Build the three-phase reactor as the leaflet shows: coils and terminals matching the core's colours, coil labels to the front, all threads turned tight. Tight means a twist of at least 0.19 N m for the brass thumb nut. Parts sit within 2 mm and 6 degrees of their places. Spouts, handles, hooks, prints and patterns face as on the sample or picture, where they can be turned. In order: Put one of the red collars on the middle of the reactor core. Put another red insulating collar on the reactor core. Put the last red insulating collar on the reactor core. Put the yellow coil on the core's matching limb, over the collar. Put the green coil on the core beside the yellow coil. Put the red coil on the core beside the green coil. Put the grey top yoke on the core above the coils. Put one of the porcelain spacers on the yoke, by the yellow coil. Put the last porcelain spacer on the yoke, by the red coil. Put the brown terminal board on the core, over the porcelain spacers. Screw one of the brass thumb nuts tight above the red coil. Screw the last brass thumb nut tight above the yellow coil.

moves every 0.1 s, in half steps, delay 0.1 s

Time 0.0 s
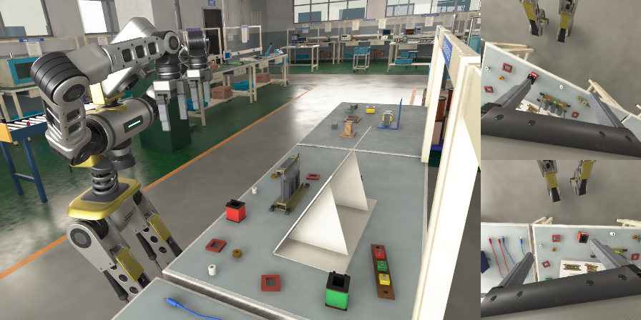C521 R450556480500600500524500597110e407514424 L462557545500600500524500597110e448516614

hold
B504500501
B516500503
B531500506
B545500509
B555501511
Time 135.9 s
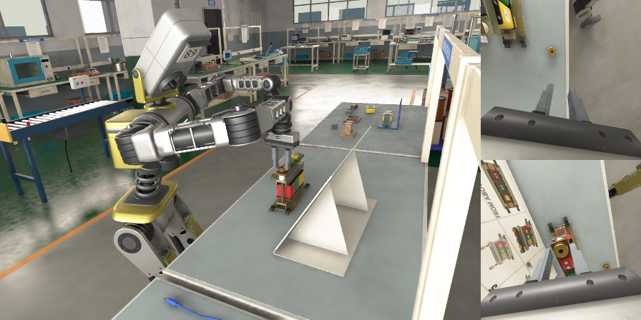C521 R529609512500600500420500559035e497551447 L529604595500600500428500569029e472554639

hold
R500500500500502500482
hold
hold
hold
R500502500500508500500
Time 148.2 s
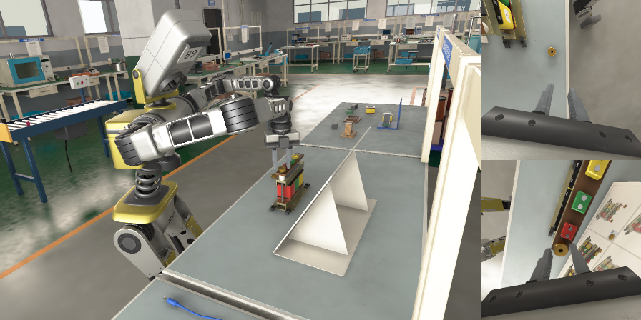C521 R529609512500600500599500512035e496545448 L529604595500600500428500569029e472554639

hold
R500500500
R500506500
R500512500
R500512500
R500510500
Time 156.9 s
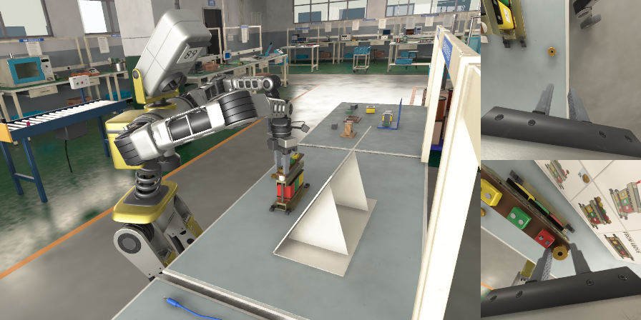C521 R529612512500600500550500413034e495541450 L529604595500600500428500569029e472554639

R500500500500390500500e504512495
R500500500500386500500
R500500500500394500500
R500500500500406500500
R500500500500440500500
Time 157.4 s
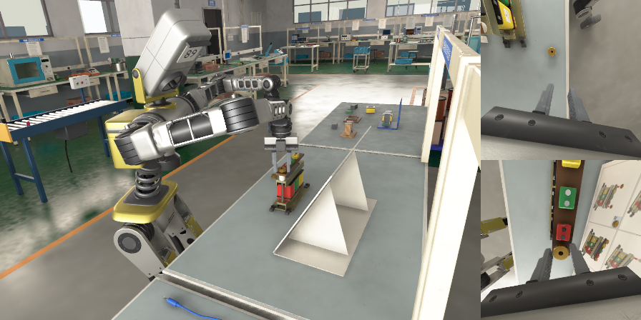C521 R529612512500600500600500491034e496545449 L529604595500600500428500569029e472554639

R500500500500472500482
R500500500500496500500
R500500500500512500500
R500500500500542500500
R500500500500570500500
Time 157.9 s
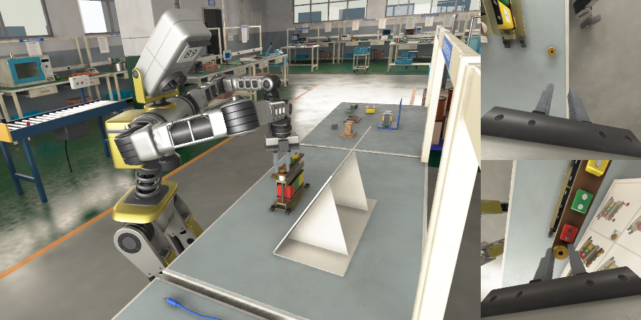C521 R529612512500600500600500504027e496546448 L529604595500600500427500569029e472554639

R500500500500584500500
R501500502500588500500e496482508
R501500502500588500500
R500500500500584500500
R501500497500554500500
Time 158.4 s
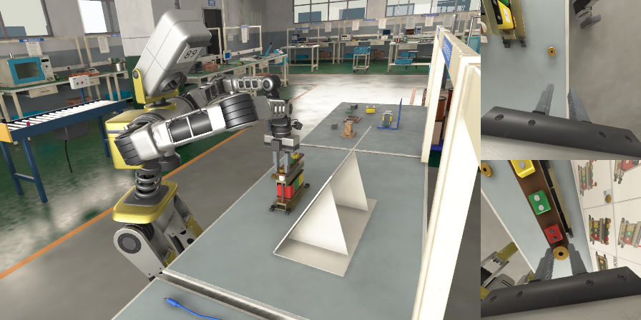C521 R529612512500600500576500435028e496543450 L529604595500600500427500569029e472554639

R500500500500522500500
hold
hold
R502500499500528500500
R502500499500550500500
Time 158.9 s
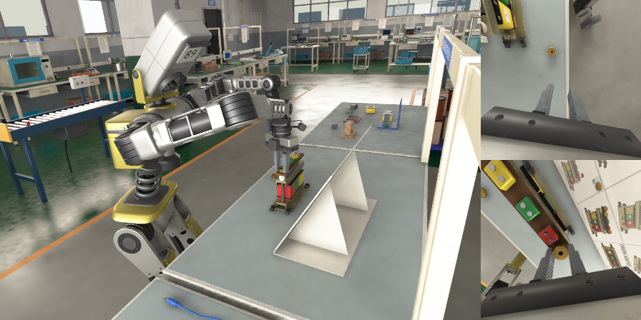C521 R529612512500600500563500423027e495542450 L529604595500600500427500569029e472554639

R502500499500542500500
hold
hold
hold
R500500500499500498510
R500500500499490498507
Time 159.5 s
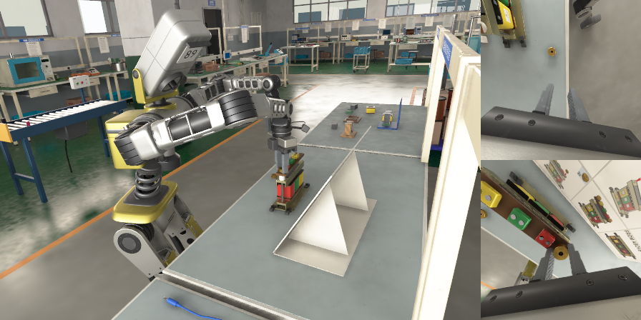C521 R529612512500600500544500410027e495541450 L529604595500600500428500569029e472554639

R500500500500452500500
R500500500500410500500
R500500500500390500500
R500500500500388500500e502510496
R500500500500394500500
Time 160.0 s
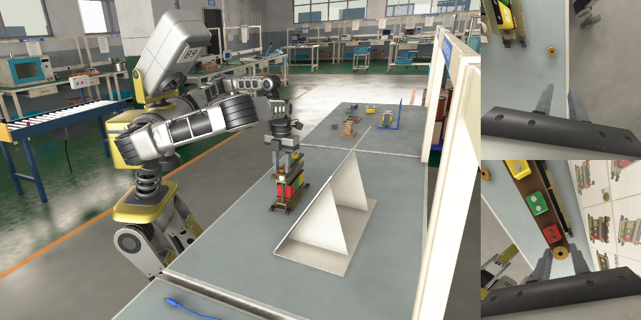C521 R529612512500600500584500446034e496544449 L529604595500600500428500569029e472554639

R500500500500406500500
R500502500498440501500
R500500500500474500482
R498500501500496500500
R500500500500510500500
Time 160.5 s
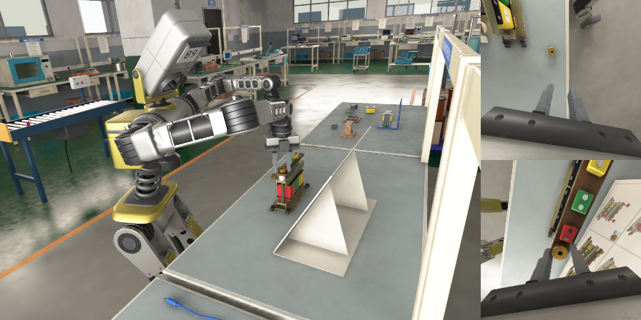C521 R529612512500600500599500510029e496546448 L529604595500600500427500569029e472554639

R500500500500542500500
R500500500500572500500
R500500500500586500500
R500500500500588500500
R500500500500588500500
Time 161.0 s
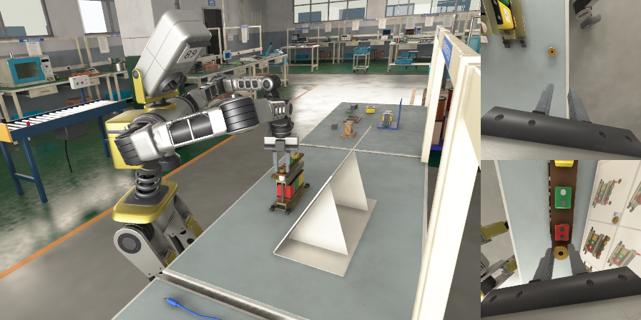C521 R529612512500600500595500468027e496544449 L529604595500600500427500569029e472554639

R500500500500584500500
R500500500500554500500
R502500499500522500500
hold
hold
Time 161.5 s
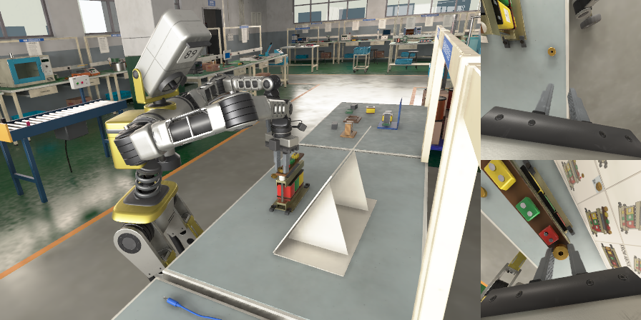C521 R529612512500600500564500424027e496542450 L529604595500600500427500569029e472554639

R500500500500528500500
R500500500500550500500e496484505
R500500500500542500500
hold
hold
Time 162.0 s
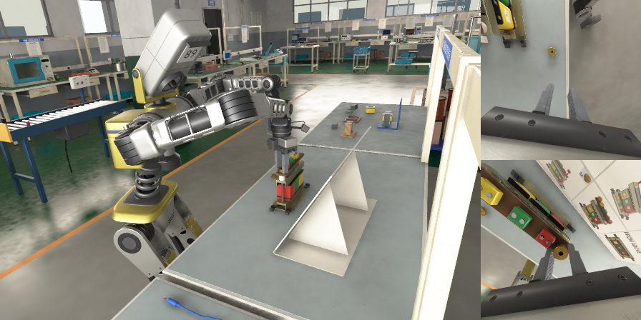C521 R529612512500600500545500411028e495540450 L529604595500600500428500569029e472554639

hold
R502500499499502498510
hold
R500500500500500500500
hold
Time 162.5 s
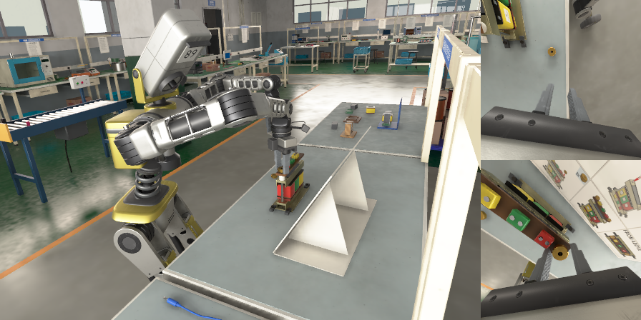C521 R529612512500600500543500410037e495540450 L529604595500600500428500569029e472554639

hold
hold
R500500500500474500497
R500500500500450500500
R500500500500446500500
R500500500500456500500
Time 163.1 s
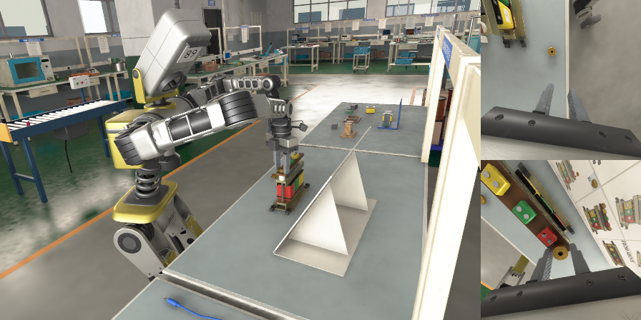C521 R529612512500600500563500422034e495541450 L529604595500600500427500569029e472554639

R500500500500476500500
R500500500500492500500
hold
hold
R500500500500500500466
hold
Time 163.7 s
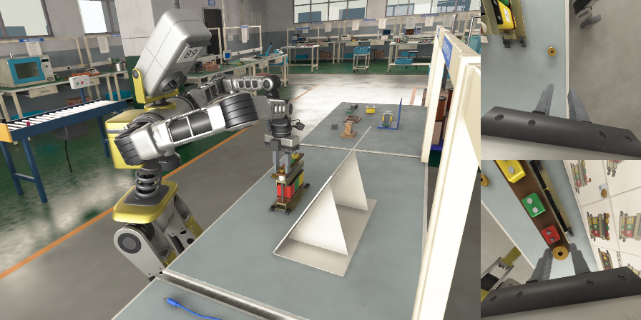C521 R529612512500600500574500433034e496542449 L529604595500600500427500569029e472554639

hold
hold
R500500500500504500500
R500500500500510500500
R500500500500512500500
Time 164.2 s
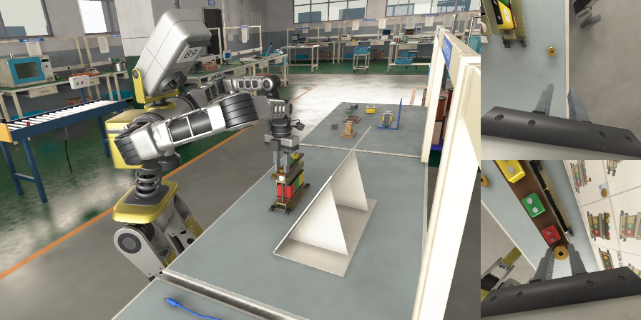C521 R529612512500600500573500432027e496542449 L529604595500600500427500569029e472554639

R500500500500508500500
R502500499500506500500
R502500499500506500500
R502500499500506500500
hold
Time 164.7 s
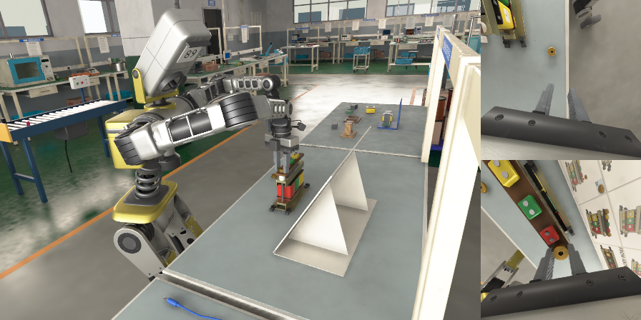C521 R529612512500600500568500427027e496542450 L529604595500600500427500569029e472554639

R500500500500506500500
R500500500500512500500
R502500499500514500500
R502500499500516500500
R500500500500498500500
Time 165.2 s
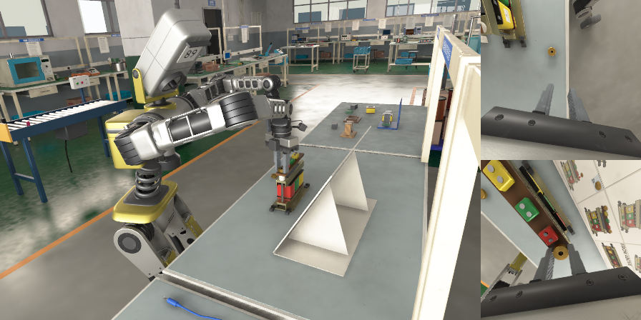C521 R529612512500600500563500422027e496542450 L529604595500600500427500569029e472554639

hold
hold
hold
hold
R500500500500506500500
R500500500500512500500
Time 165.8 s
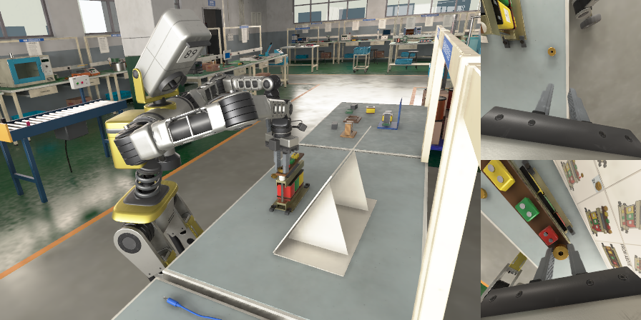C521 R529612512500600500564500423027e496542450 L529604595500600500428500569029e472554639

hold
hold
R500500500500508500500
R500500500500512500500
R500500500500510500500
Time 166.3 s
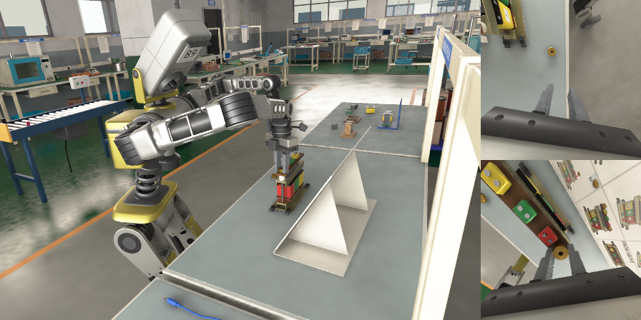C521 R529612512500600500559500419027e496542450 L529604595500600500427500569029e472554639

hold
hold
R500500500500504500511
hold
hold
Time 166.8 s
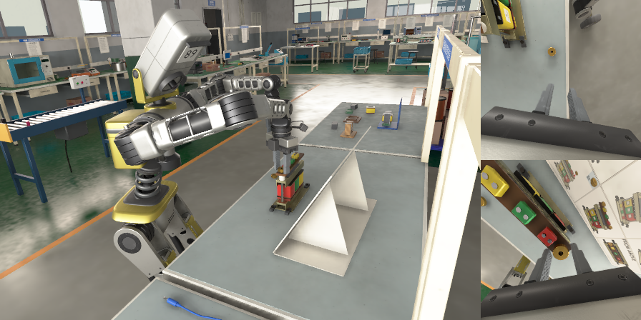C521 R529612512500600500556500417038e495542450 L529604595500600500428500569029e472554639

hold
hold
hold
R499476498 L499522484
R496454491500498500500 L498546468500500500515
R489456459 L497570452
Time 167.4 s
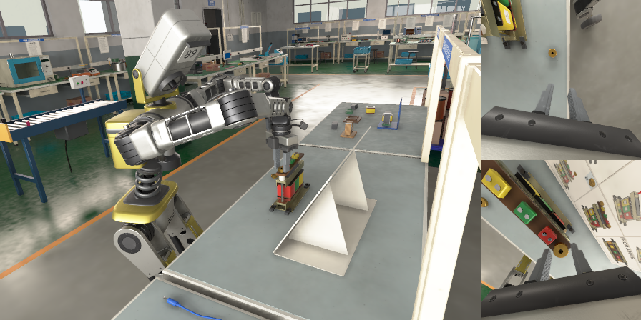C521 R529609512500600500556500417038e495541450 L529607593500600500427500569031e472554639

R482474426 L497584442
R475490401 L498592443
R471498392 L498592451e542508477
R469500389 L497580466e534510479
R469500389 L498564479e527510482
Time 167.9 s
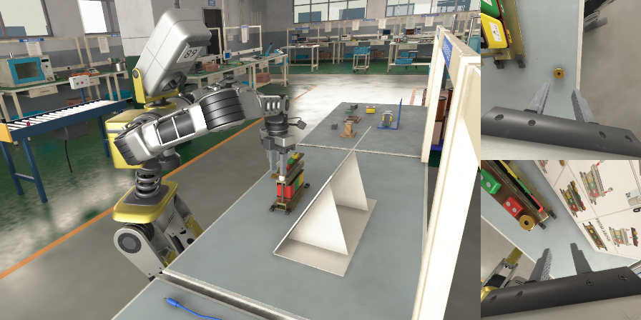C521 R523604489500600500557500418038e488537431 L528630579500600500428500569044e482556633

R469502389 L499544491e515508490
R469500389 L501526497
R470500387e424510423 L500514500
R470502387 L500510500
R470500390
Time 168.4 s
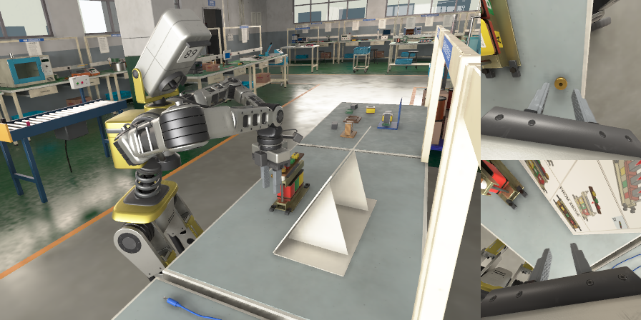C521 R515604459500600501557500418038e470539407 L528639578500600500427500569044e486558631

R470500390
R470500387
R470502387
R469500389e417530466
R471500392
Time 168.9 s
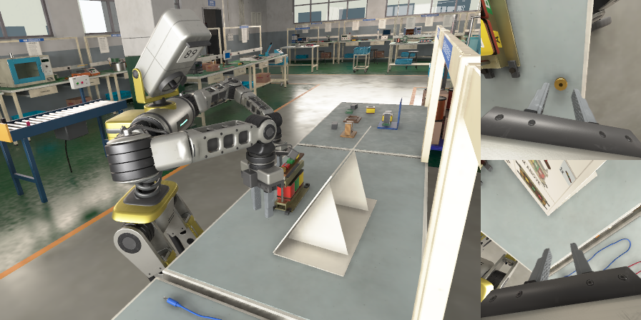C521 R507604430500600501557501418038e448547392 L528639578500600500427500569044e487558631

R476500410
R482502433
R491500465
hold
hold
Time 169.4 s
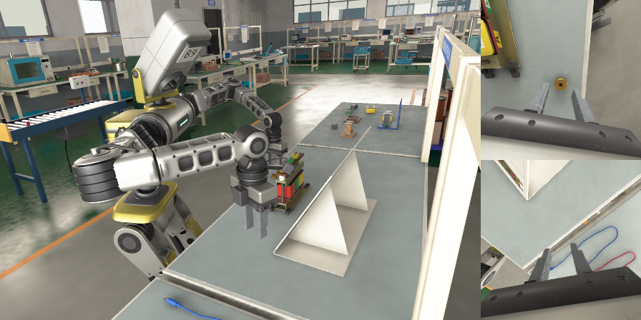C521 R502604412500600500557500418038e434554388 L528639578500600500427500569044e487558631

R500500500
L500502500
R500500500 L500510500
L500518500
L500524500
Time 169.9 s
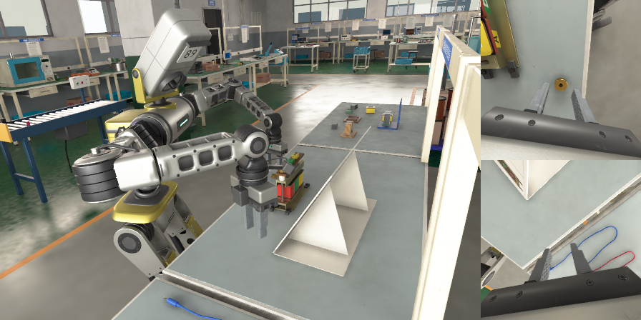C521 R502604412500600500557500418038e434554388 L528640578500600500428500569044e487558630

L500524500
L501520502
L500516500
L500510500
hold
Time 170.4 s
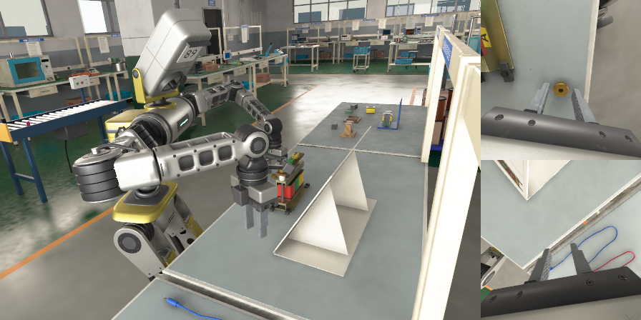C521 R502604412500600500557500418038e434554388 L528646578500600500428500569044e488560630

L500502500
hold
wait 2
L500500500500500500473
hold
hold
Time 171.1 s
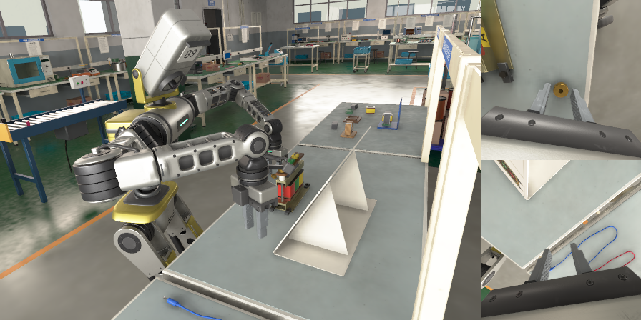C521 R502604412500600500557500418038e434554388 L528646578500600500427500569027e488560629

hold
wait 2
L500470500
L502438499
L504408495500498500500
L509396489500494500500e493462500
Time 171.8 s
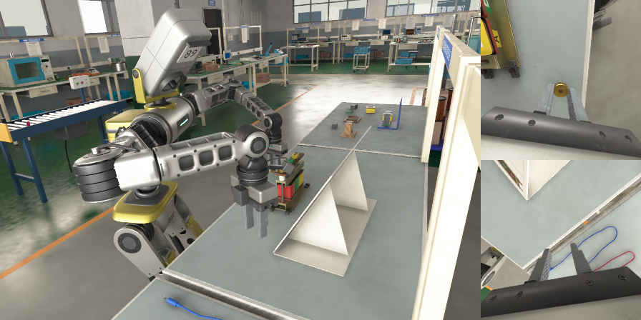C521 R502604412500600500557500418038e434554388 L528638578500600500427500569027e487559631

L519396475500480500500
L529408461500468500500
L541424446499462503500
L550434435498460501500
L556444429500460500500
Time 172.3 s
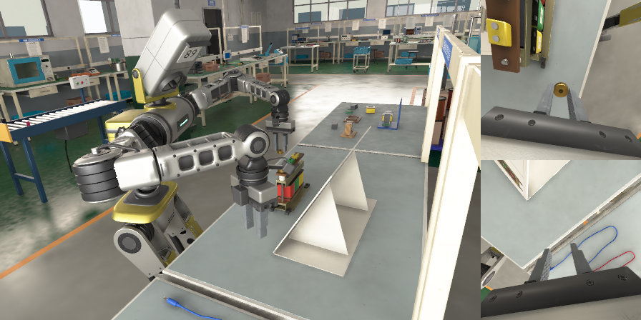C521 R502604412500600500557500418038e434554388 L536613568500600500413500549027e490549626

L554450430500462500500
L549462436500470500500
L541476446499480498500e533480442
L527496465499490498500
L513510484
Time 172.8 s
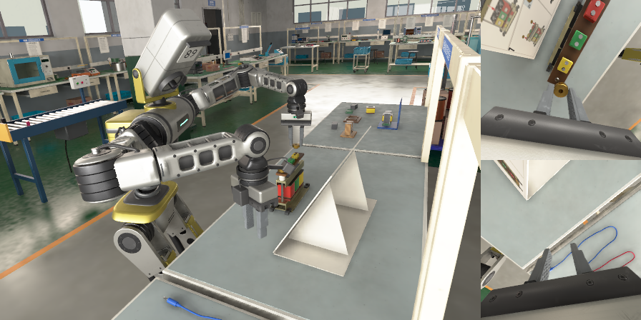C521 R502604412500600500557500418038e434554388 L549603551500600500403500524027e503542608

L504516495
L502512499500500500500
hold
hold
hold
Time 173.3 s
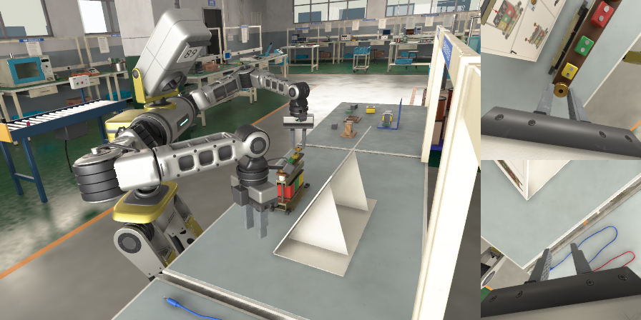C521 R502604412500600500557500418038e434554388 L550606550500600499403500523027e504543606

L500502500
L500506500
L501510502
L498510501
L500510500
L500512500
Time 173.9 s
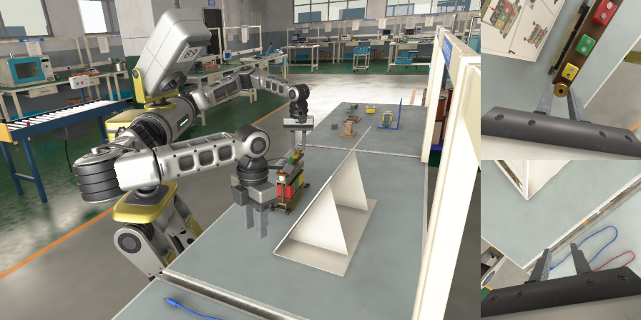C521 R502604412500600500557500418038e434554388 L550608550500600500403500524027e505544606

L500510500
hold
hold
L500506500500548500500
L500506500500596500500e501508502
L500506500500616500500
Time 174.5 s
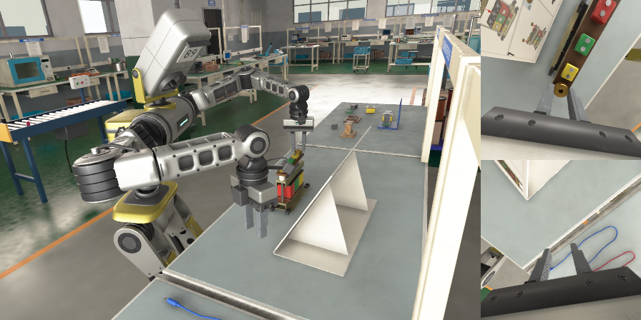C521 R502604412500600500557500418038e434554388 L550609550500600500406500535027e505545606

L500504500500618500500
L498504501500620500500e501512504
L498504501500620500500
L498504501500620500500e499508506
L498504501500620500500
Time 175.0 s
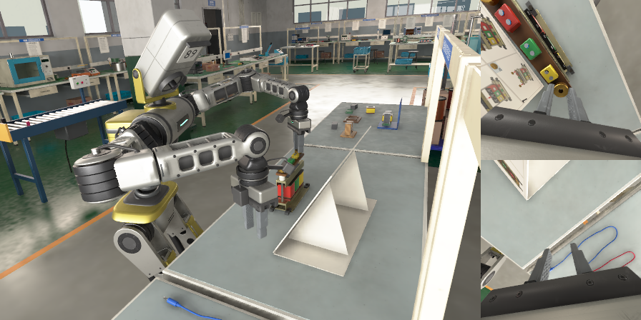C521 R502604412500600500557500418038e434554388 L550609550500600500486500599027e505547607

L498504501500620500500
L498504501500620500500e501508502
L498502501500620500500
L499502503500620500500
L499502503500620500500e501510502
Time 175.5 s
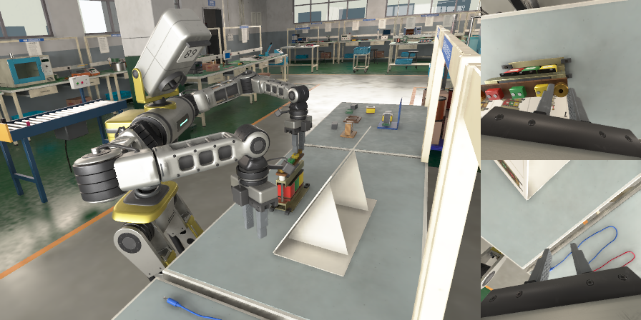C521 R502604412500600500557500418038e434554388 L550609550500600499581500559027e505549608

L499502503502618499500
L499502503502618499500e502504499
L501502502502618499500
L501502502500618500500
L501500502499620498500e498502504
